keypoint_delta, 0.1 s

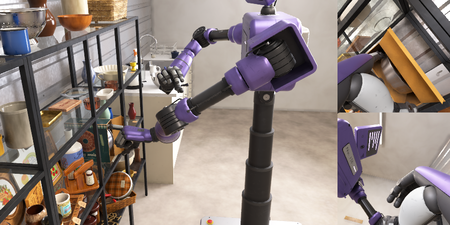R 55 538 1829, 28 16 -95, -16 -96 -21, 39, tips 26 49 217, 42 115 219, 11 115 219, -17 70 116, -38 68 104. L -332 909 1733, -67 74 -2, 74 67 4, 106, tips 59 -30 218, 47 -255 165, 9 -70 112, -17 -66 102, -39 -65 96. Camera 983, -1 36 93, 100 2 0

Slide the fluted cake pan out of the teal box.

R489512508502492495481488495t500499500i500500500m500500500r500500500l501500500 L532512497505500495507512497t500500500i502510512m500500501r500500500l501501501
